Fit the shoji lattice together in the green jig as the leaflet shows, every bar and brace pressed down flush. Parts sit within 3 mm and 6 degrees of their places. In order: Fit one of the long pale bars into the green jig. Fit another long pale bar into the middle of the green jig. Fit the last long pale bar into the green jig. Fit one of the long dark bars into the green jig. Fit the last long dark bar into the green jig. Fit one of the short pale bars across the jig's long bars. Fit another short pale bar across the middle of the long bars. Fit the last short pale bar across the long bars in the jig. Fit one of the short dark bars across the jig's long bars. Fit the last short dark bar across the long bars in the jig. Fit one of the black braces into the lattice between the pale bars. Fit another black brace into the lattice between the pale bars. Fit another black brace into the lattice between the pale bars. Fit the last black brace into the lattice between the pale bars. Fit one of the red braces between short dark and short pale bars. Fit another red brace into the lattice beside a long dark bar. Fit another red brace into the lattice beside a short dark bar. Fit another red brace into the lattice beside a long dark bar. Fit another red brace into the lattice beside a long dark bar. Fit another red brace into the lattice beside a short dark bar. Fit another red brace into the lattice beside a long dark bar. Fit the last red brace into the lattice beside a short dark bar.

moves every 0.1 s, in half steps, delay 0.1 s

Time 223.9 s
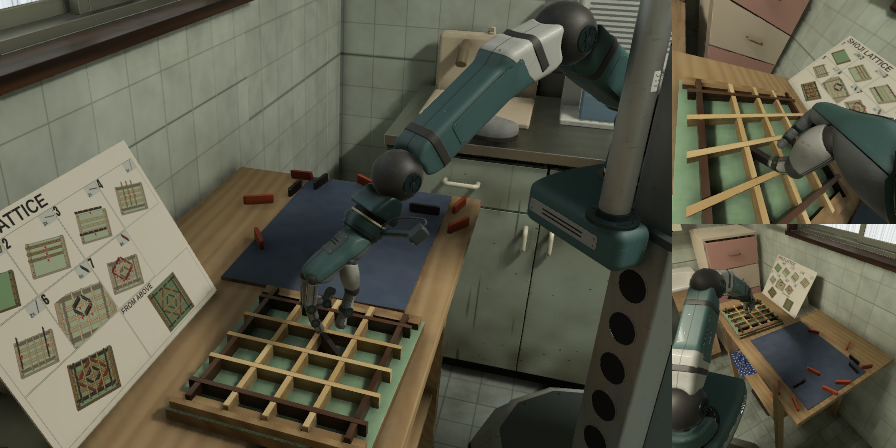C527 R499638462501599483406496466007t515531624i516563626m507543574e590545526

R462496597488528499500
R460498599490528500500
R459500600489528501500
R461502601489530501500
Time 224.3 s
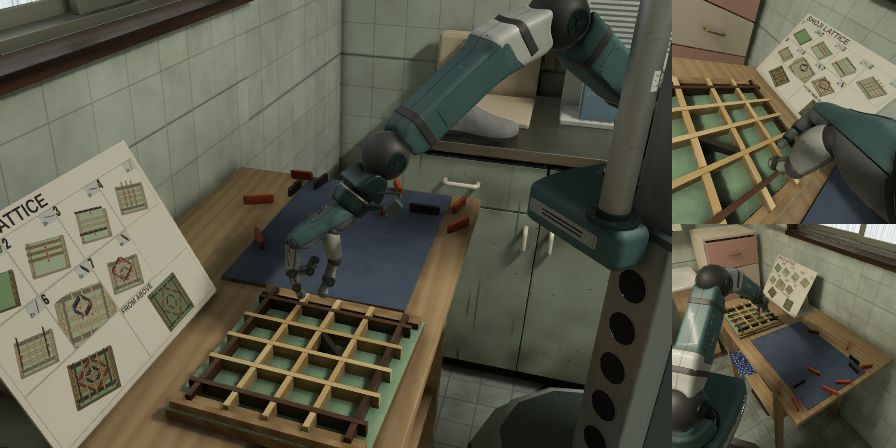C527 R491637482497597475401494487007t515531624i516563626m507543574e588542535

R461500601489530501500
R461500601489528501500
R461500601489528501500
R461500601489528501500
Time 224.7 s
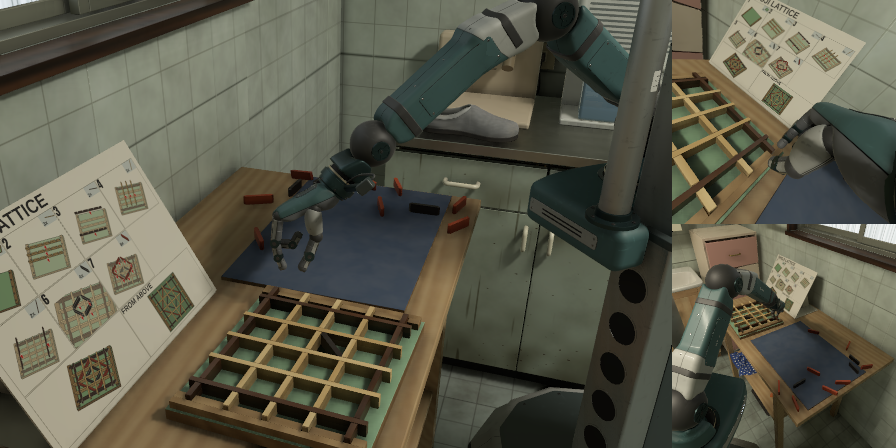C527 R482637503490594468401493509007t515531624i516563626m507543574e586542543

R461502601488528503500
R462500600489528504500
R464500597490526503500
R470500581492522504500
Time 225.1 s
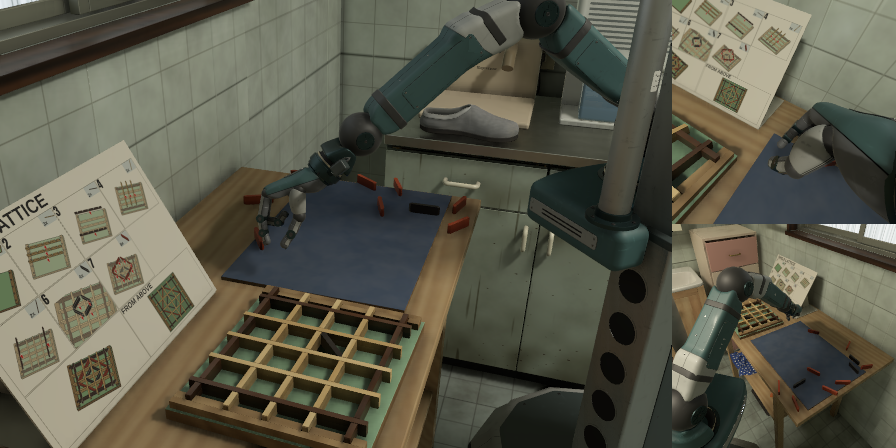C527 R474637524481591462405493531007t515531624i516563626m507543574e583543551

R480502558495514503500
R488500534497508500500
hold
R499500504
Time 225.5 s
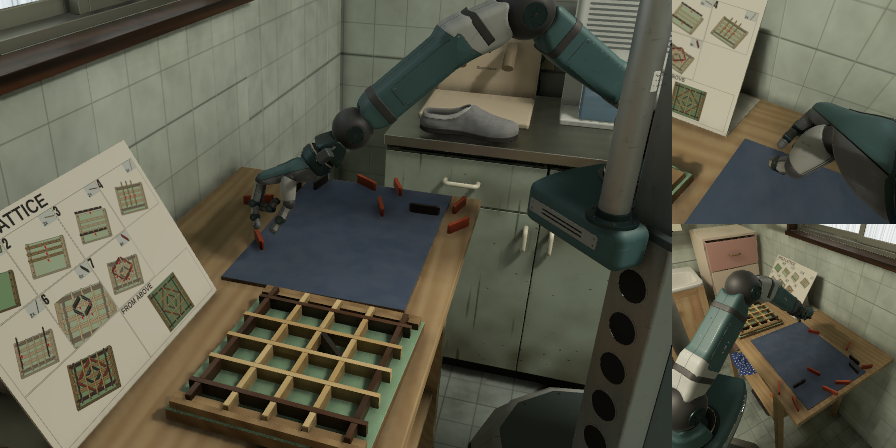C527 R470637534477589461408493539007t515531624i516563626m507543574e582544554

hold
hold
B499500498
B494500492
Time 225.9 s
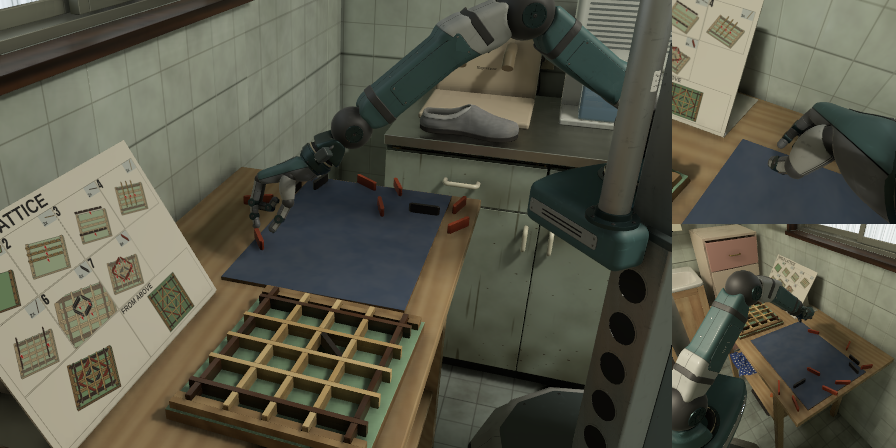C527 R470637535477589461409493540007t515531624i516563626m507543574e582544554

B487500483
B479501473
R502498501 B472501464
B466501457
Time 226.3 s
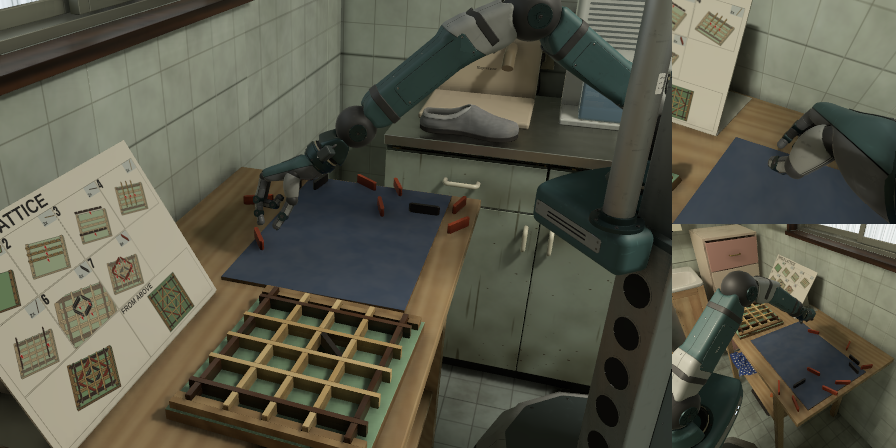C527 R472637540474589463412493546007t515531624i516563626m507543574e586544551

R502498501 B460502450
B454503441
R502500501499500502500 B449503436
B444504432
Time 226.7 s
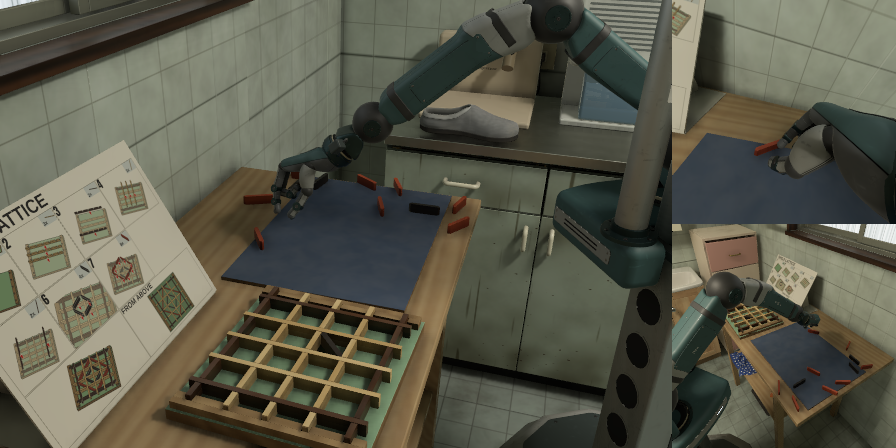C527 R480637552468589468421493560007t515531624i516563626m507543574e594544544

R500500500500500500500 B441504427
B438505423
B435505421
B433506419
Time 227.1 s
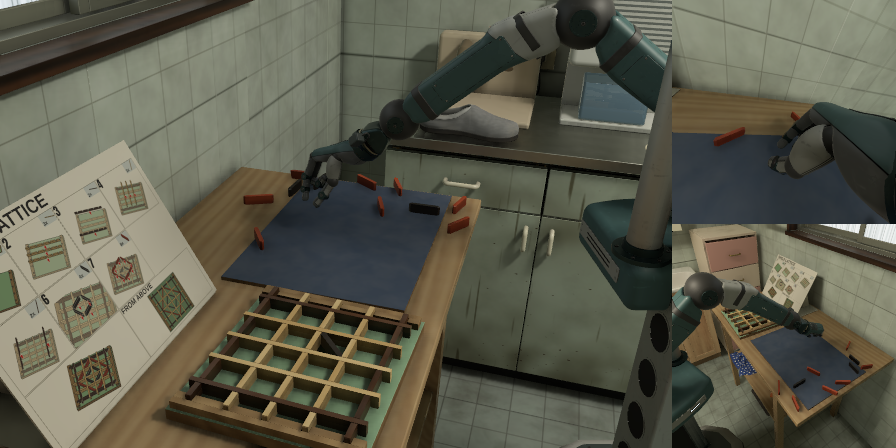C527 R494637567461589476437493577007t515531624i516563626m507543574e603544533

B433506419
B432506419
B433505421
B434505422
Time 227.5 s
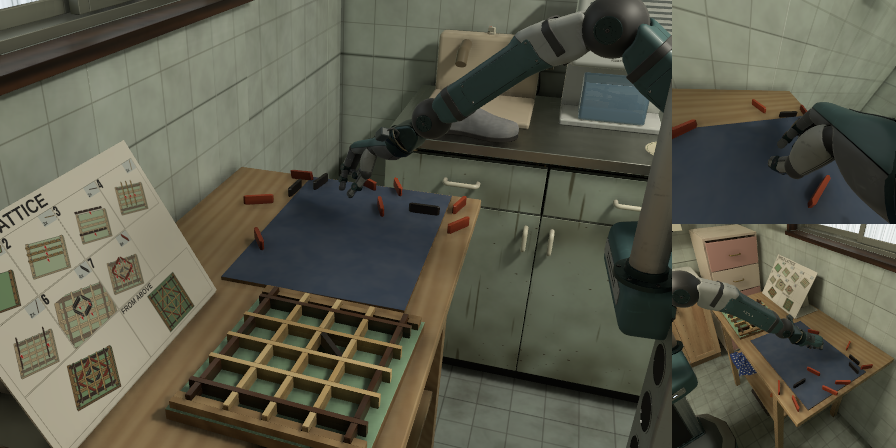C527 R513637577456589486458493590007t515531624i516563626m507543574e610544518

R500500503 B436505423
B439505426
B443504432
B447504437
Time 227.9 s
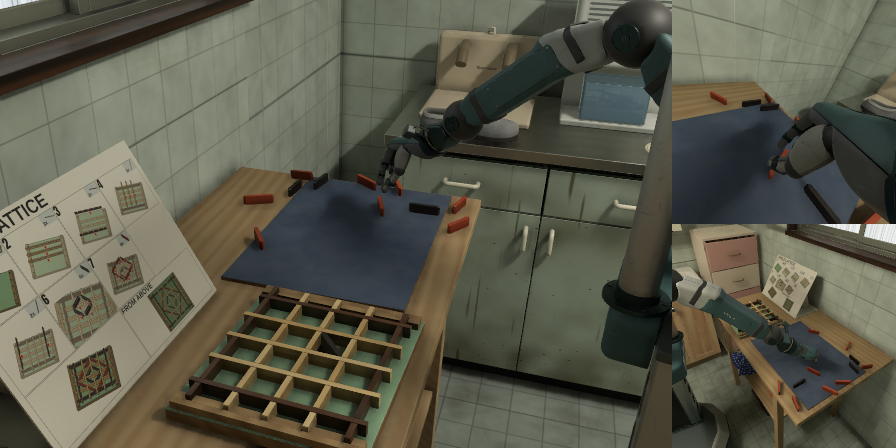C527 R531637583454589496479493598007t515531624i516563626m507543574e612544503

R500500500 B452504442
B457503449
R500500500 B463502458
R498500499 B469502465
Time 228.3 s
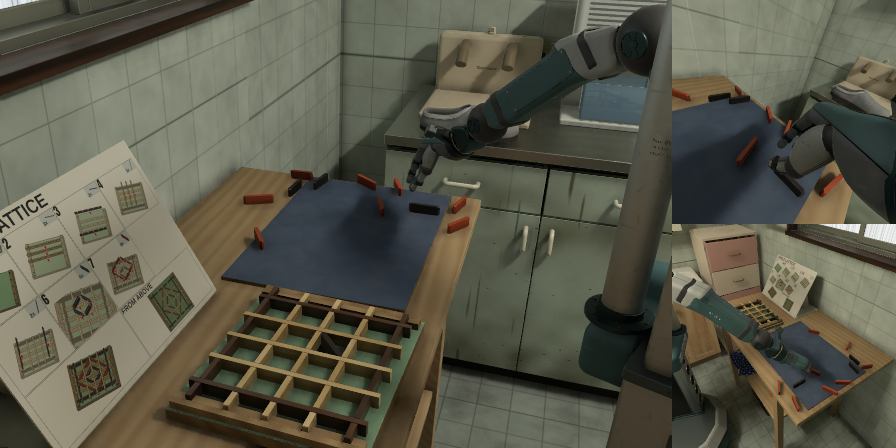C527 R544637585454589503494493600007t515531624i516563626m507543574e612544495

B476502471
R500500500 B483501481
B490501490
R498500499
